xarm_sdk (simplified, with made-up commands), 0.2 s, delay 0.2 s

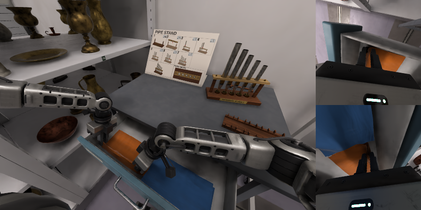R 269 149 733, -20 42 -88, -92 22 31, 10. L 318 356 731, -30 11 -95, 92 -23 -31, 14. Base. Camera 121 26 1193, 73 23 -64, 30 -95 0
right.set_servo_cartesian([268.8, 149.4, 732.9, 160.6, 20.2, -110.5])
right.set_gripper_position(80)
left.set_servo_cartesian([317.8, 356.0, 730.8, -161.7, -2.0, 75.5])
left.set_gripper_position(109)
base.move(0.0, 0.0, 0.0)

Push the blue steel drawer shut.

right.set_servo_cartesian([268.0, 149.6, 738.8, 160.2, 19.9, -110.7])
right.set_gripper_position(105)
left.set_servo_cartesian([318.4, 356.8, 735.2, -161.5, -2.4, 75.4])
left.set_gripper_position(106)
base.move(0.2, 0.0, 0.0)
